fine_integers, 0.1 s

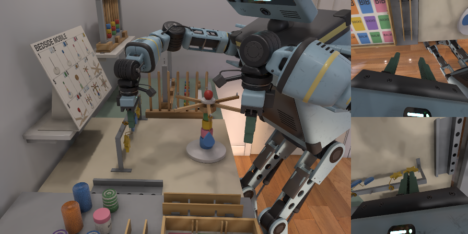R 625 -120 183, 1 0 -100, 40 92 0, 3. L 413 301 317, 0 -1 -100, -65 -76 1, 50. Base. Camera 806 801 653, -33 -84 -43, -93 36 -1
62508,-11961,18332,6383,30708,34,298,41344,30090,31666,29381,-10949,-28,5009,0,0,0

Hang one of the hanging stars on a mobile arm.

60899,-11283,19160,4008,31141,9,0,41351,30061,31583,29382,-10953,-47,5009,4,11,-2
